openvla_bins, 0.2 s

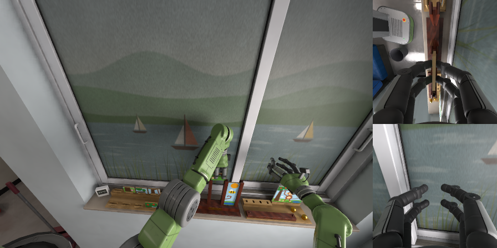R 451 195 626, -5 -45 89, 100 -2 4, 25, tips 19 -21 146, 18 20 146, -18 20 146, -18 -20 147. L 171 267 655, 7 89 45, 9 -45 89, 0, tips 18 6 146, 18 -9 147, -18 -9 146, -18 7 146. Base. Camera 1720, 0 -89 -45

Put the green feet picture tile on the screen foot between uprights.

128 128 128 128 128 128 50 128 128 128 128 128 128 128 128 128 128 128 128 129 131 129 127 124 135 0 128 128 128 128 129 127 128 127 129 128 129 129 128 128 128
